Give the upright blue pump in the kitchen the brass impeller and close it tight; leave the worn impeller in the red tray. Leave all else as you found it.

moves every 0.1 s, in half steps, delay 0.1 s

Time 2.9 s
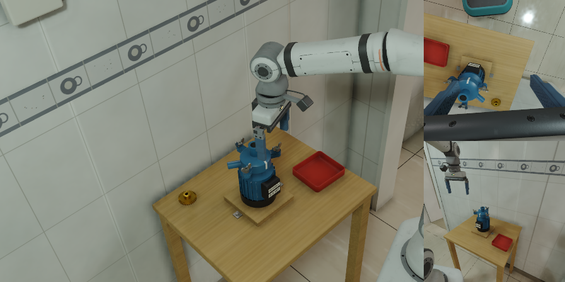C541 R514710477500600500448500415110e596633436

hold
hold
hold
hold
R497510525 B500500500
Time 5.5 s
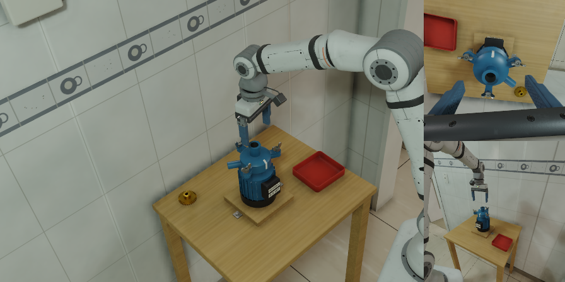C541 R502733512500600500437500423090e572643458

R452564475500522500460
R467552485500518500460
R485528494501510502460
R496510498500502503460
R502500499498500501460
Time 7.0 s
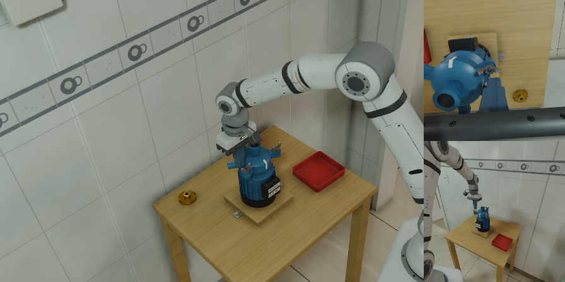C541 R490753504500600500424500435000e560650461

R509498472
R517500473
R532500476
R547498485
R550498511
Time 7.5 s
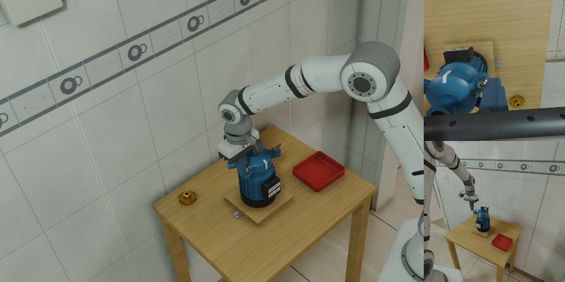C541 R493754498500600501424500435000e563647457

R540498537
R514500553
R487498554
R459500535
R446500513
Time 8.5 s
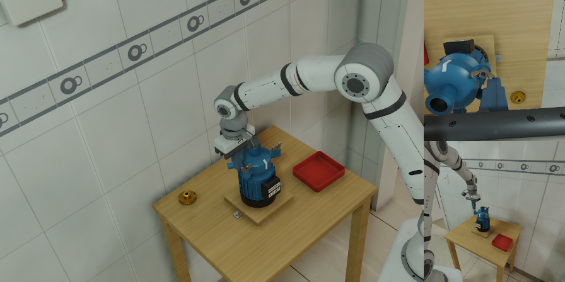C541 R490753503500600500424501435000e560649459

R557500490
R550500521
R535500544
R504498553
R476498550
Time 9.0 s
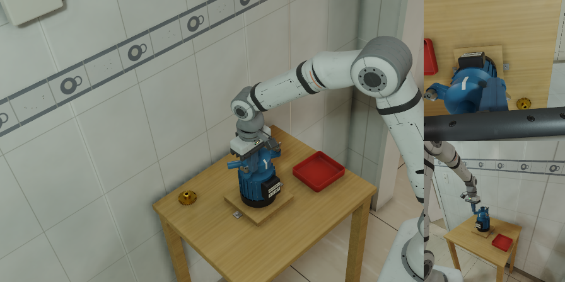C541 R501753501500600500424500435000e567645457

R454500529
R445500505
R453498474
R470498453
R499498444
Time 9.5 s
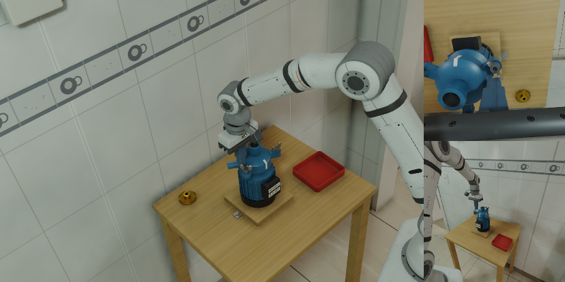C541 R492753507500600500424500435000e560650461

R528500452
R550500475
R557500500
R545498530
R526500548
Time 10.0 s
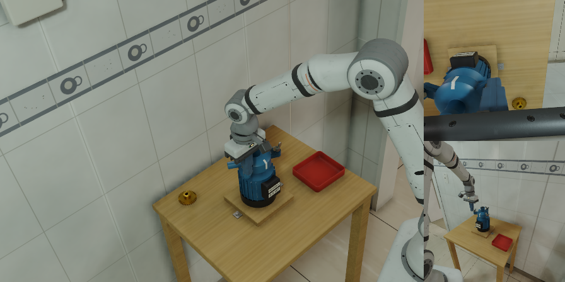C541 R496753497500600501424500435000e566645456

R494498553
R468500546
R451500522
R445500493
R458498464
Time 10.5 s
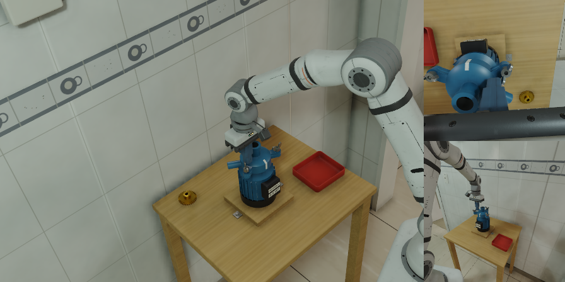C541 R495753508500600500424500435000e563649462

R479498448
R510498448
R533496458
R529486479
R514474499498500501524
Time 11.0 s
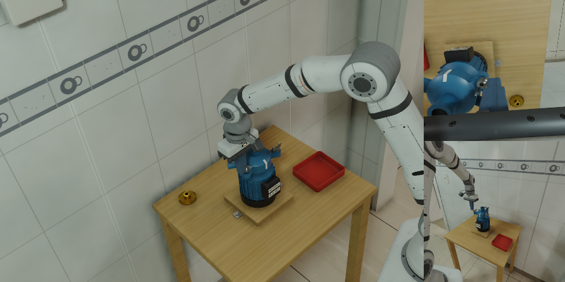C541 R493753497500600501424501435000e563647457

R506480523
R506492539
R504500530
R502500512
hold
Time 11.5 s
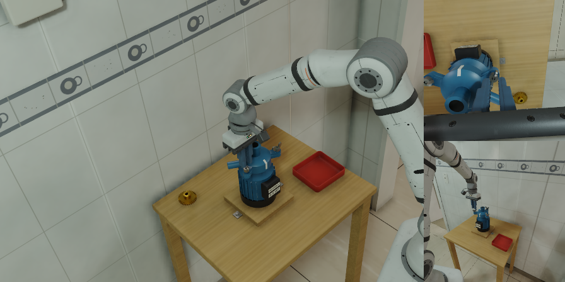C541 R495749502500600500424500435017e565646458

hold
hold
R500500500
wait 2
R500510500
R500520500
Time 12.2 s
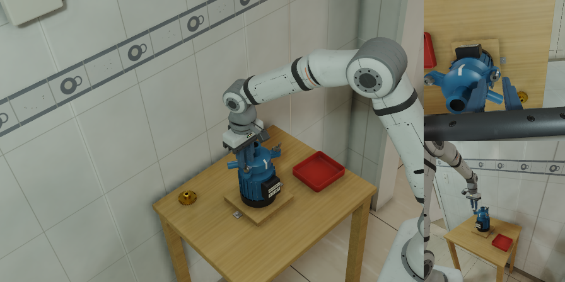C541 R495749503500600500424500435024e565646458

R500530500
R500532500
R500524500
hold
hold
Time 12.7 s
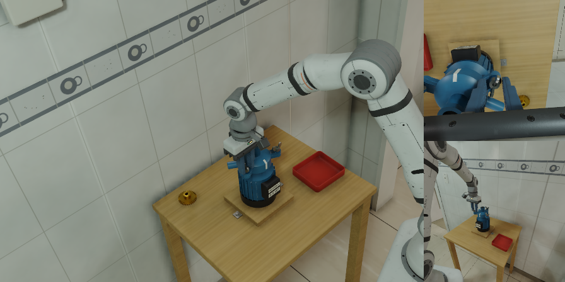C541 R495756503500600500424500435024e563648460

R500498500502500499476
R500498500
hold
hold
hold
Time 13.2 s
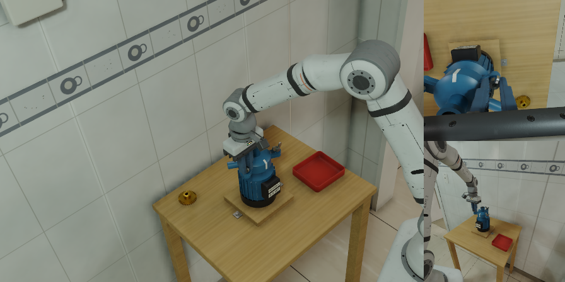C541 R495756503500600501424501435014e563648459

R500494500
R500490500
hold
hold
hold
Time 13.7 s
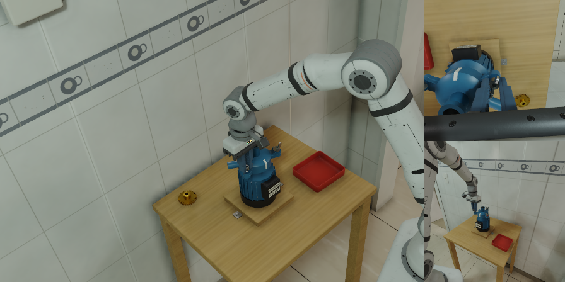C541 R495755503500600501424501435014e563648459

R502482499
R497466497
R479470494
R456490490
R428512484
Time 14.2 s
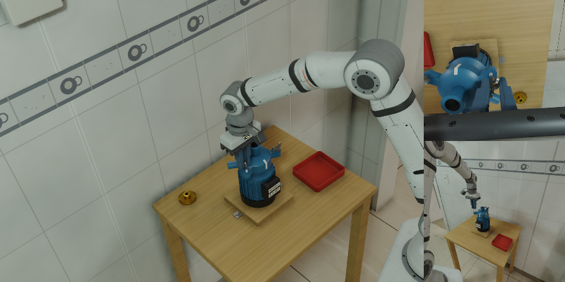C541 R492749502500600501424501435014e564647458

R410524477
R402530474498500501500
R402534474
R409544476
R420560480
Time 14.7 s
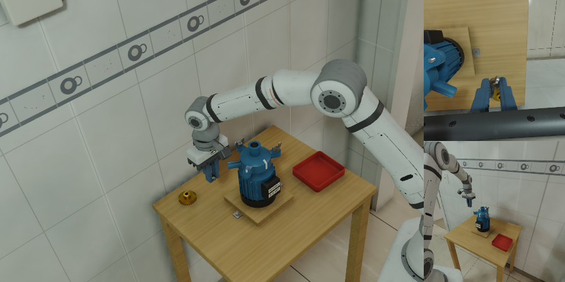C541 R469757496501600500424500435014e548658460

R443580487
R468596492
R487604497
R497606500
R500606500
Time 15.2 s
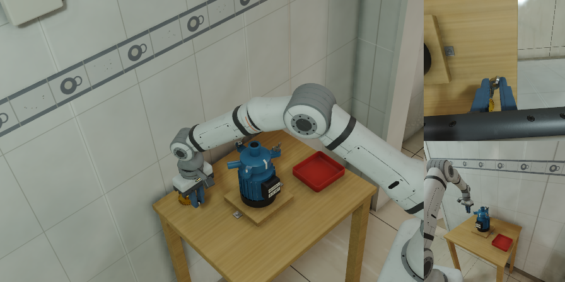C541 R458777493500600500424500435014e533673462

R500604500
R500588500
R500568500
R500542500
R500526500
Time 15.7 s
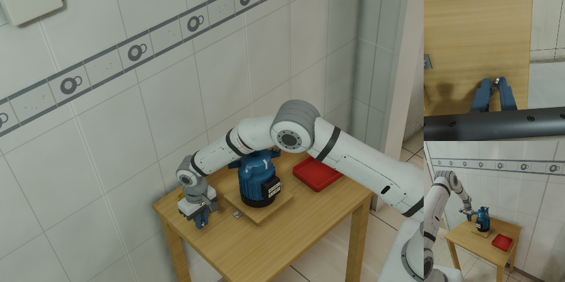C541 R458803493500600500424500435014e526685465

hold
hold
R501502502500500500512
hold
hold
R500500500
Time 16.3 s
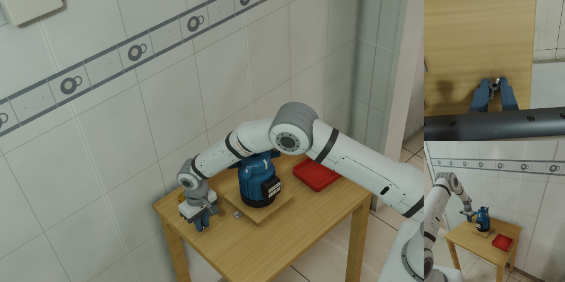C541 R458805493500600500424500435021e525687465

R500496500
R500476500
R500452500
R503436500
R504428502
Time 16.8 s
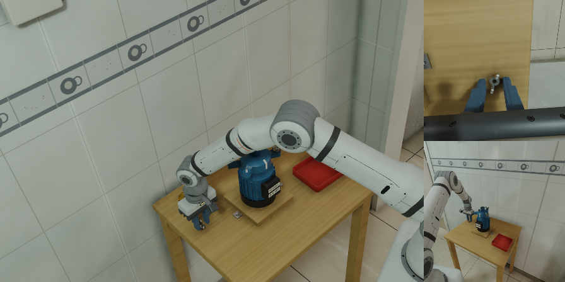C541 R458801493500600500424500435026e527684465

R509414511
R516400520
R525396531
R531400542500502500474
R537410552
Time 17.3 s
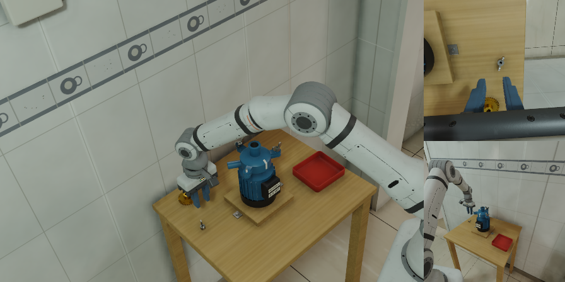C541 R461778497500600500424500435026e535672464

R545420562
R550428568
R552436574
R554440577
R556446579
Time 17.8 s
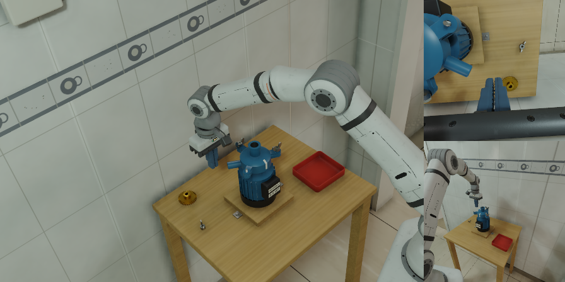C541 R473757514499600500424499435000e547663468

R556452579502502499500
R555464574
R542488559
R526508538
R511514517
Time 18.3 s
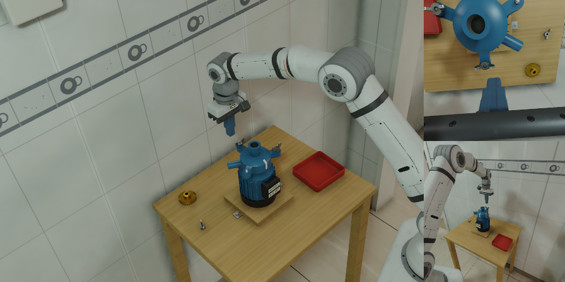C541 R485746532500600500423500436000e555660475

R504506505
hold
hold
R500512500
R500524497499498498500
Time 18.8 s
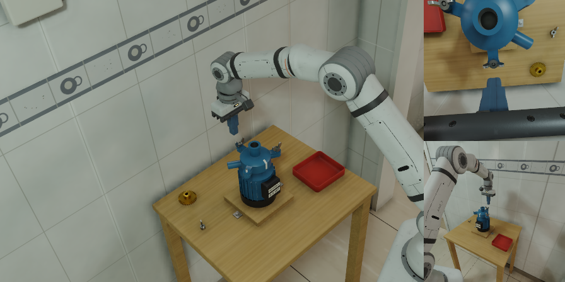C541 R488748535500600500423500436000e555661477

R494528487
R488522479
R490512472
R499504470
R507498471
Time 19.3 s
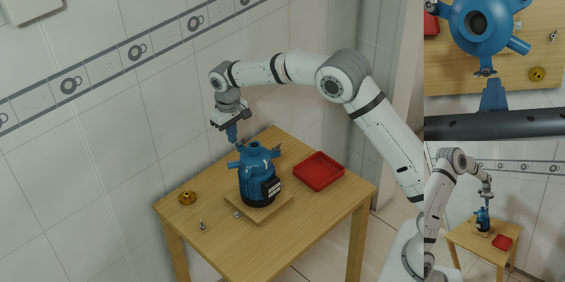C541 R486754531501600500424501435000e553662476

R516498472
R534498475
R547500485
R550500511
R540498537
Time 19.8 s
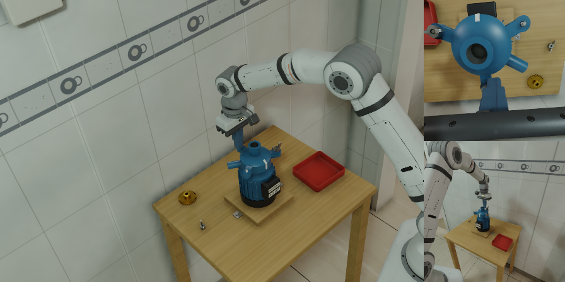C541 R492754525500600500424500435000e558656472

R515498554500500500500
R487498554
R460500537
R446500515
R449500482
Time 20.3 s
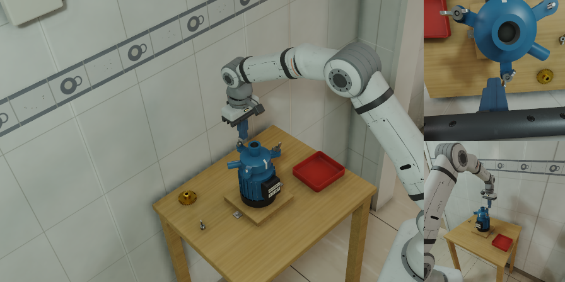C541 R493753536500600500424500435000e557660477

R463498458
R490498446
R519500447
R545498466
R555498489
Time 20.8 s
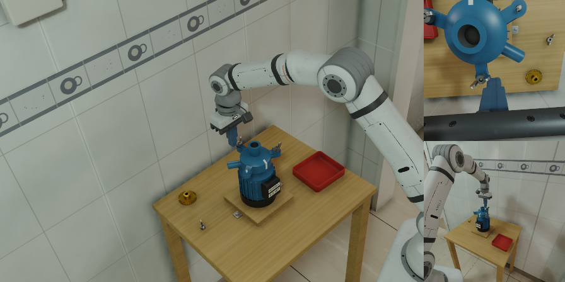C541 R487754527500600500424500435000e555659473

R549498522
R534500545
R505500555
R479500550
R455500531
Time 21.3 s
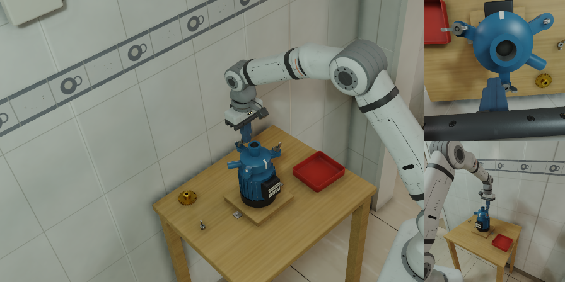C541 R496753532500600500424500435000e560657475

R445500505
R453498474
R470498453
R500498446
R528500452
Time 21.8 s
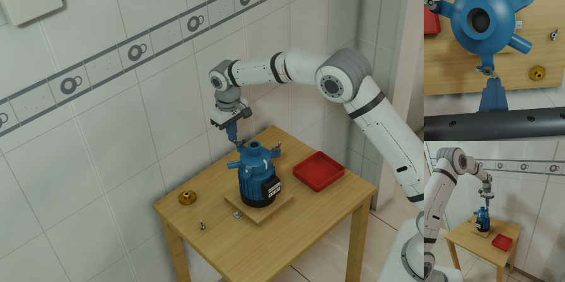C541 R486753532501600500424500435000e553662476

R548500474
R556498499
R545498530
R527498550
R497500554
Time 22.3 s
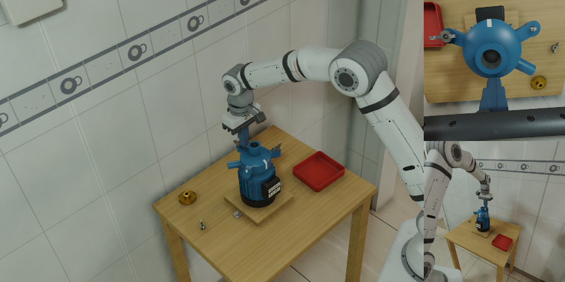C541 R496753528500600500424500435000e560655472

R470500545
R451500522
R445500495
R457498465
R479498448
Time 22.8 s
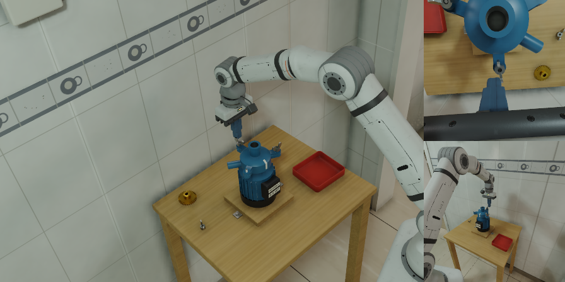C541 R489753536501600500424500435000e554662478

R510498448
R533496458
R528484477
R513474497500500500524
R505480522
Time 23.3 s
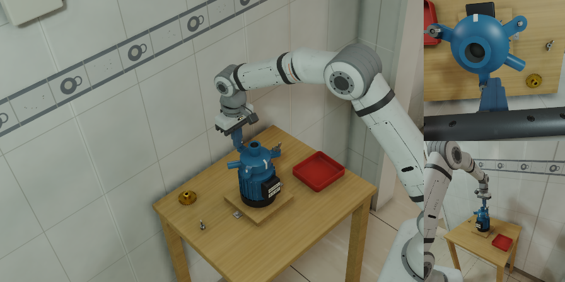C541 R490752525500600500424500435000e557656471

R507492541
R505500532
R502502512
hold
hold
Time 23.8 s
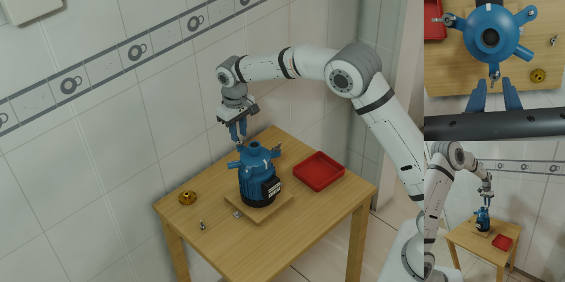C541 R491749531500600500424500435024e558657474

hold
hold
R500508500500512500500
R500518500498520501500
R500530500498516501500
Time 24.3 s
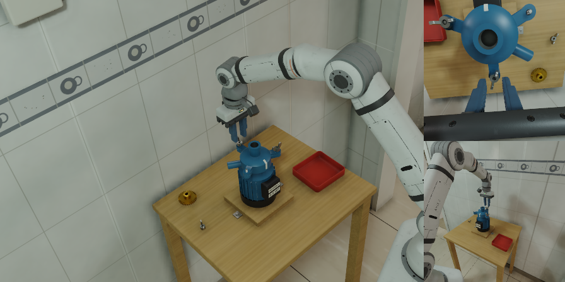C541 R491750531500600500422500437024e558658474

R500532500500506500500
R500522500
R500510500
hold
R502498499500500500476
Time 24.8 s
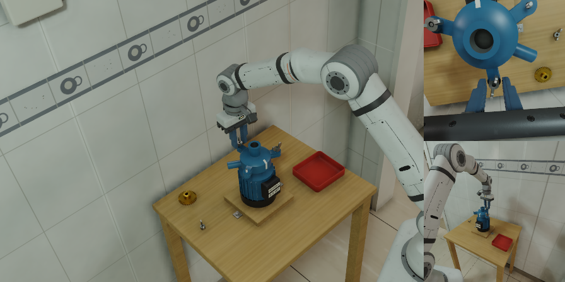C541 R491756531500600500418500443024e556659475

hold
hold
R500500500
hold
hold
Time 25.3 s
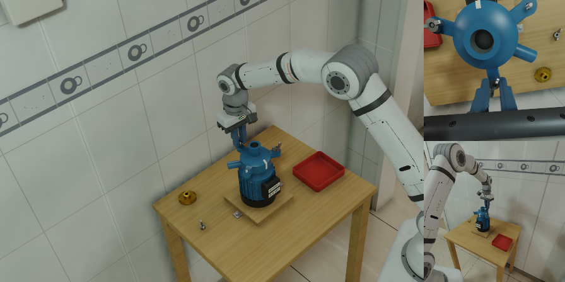C541 R491756531500600500418500443014e556659475

hold
R500496500
R500492500
R500492500
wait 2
R500480500
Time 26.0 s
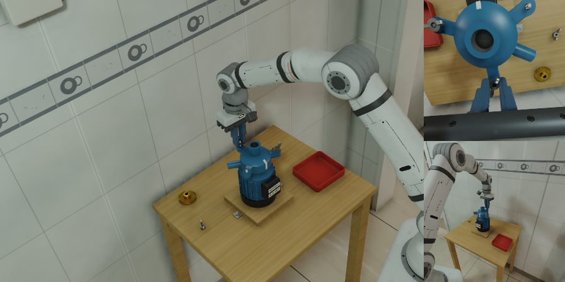C541 R491755531500600500418500443014e556659475

R503460500
R508450507
R514456517
R525488534
R535524546
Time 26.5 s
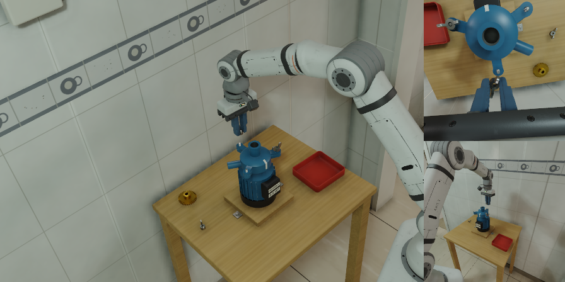C541 R493745533500600500418500443014e559657474

R541558554
R542578556
R544588555
R541588554
R541588554
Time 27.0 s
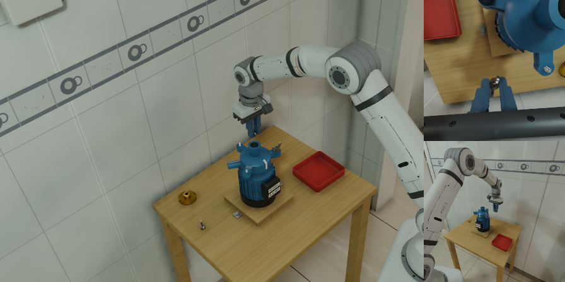C541 R503761546500600499418500443014e560662483

R541590554
R541590554
R539590551
R538592547
R534592542
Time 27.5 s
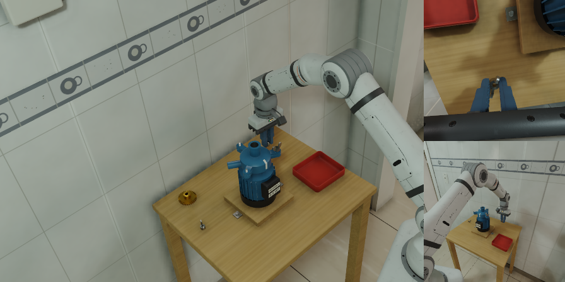C541 R514787561500600499418500443014e560675497

R524580532
R515566519
R506544508
R501526502
R500510500
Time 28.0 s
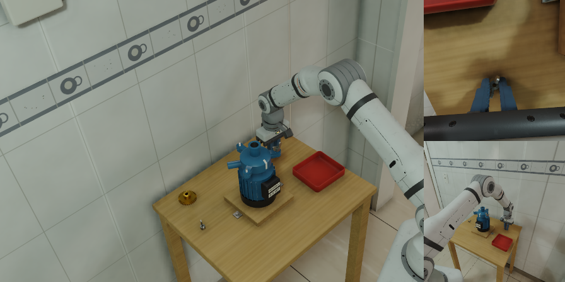C541 R519805567500600500418500443014e559687506

hold
hold
R499506498500500500512
hold
hold
hold
